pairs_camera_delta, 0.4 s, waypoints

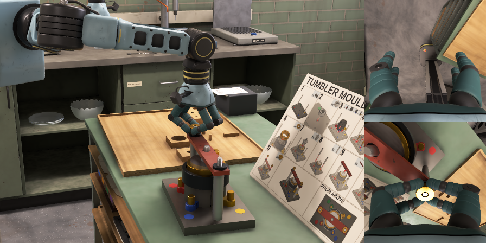R 31 34 1256, -1 95 33, -81 -20 54, 3, tips 19 -10 107, 19 10 107, -19 9 107, -19 -9 108. L -298 -286 1844, -1 95 32, 68 25 -69, 112, tips 19 66 131, 19 -66 131, -19 -66 131, -19 66 131. Base. Camera 576, 1 -95 -32

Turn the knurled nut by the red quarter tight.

R: position x=-1 y=-1 z=+0 rotation rx=-0.8 ry=+60.5 rz=+20.8 grip=-3 thumb thumb_x=+0 thumb_y=+6 thumb_z=-4 index index_x=+0 index_y=-9 index_z=-7 middle middle_x=+0 middle_y=-9 middle_z=-7 ring ring_x=+0 ring_y=+10 ring_z=-7 | L: position x=+0 y=+0 z=+0 | base forward=+0 left=+0 turn_left=+0.0
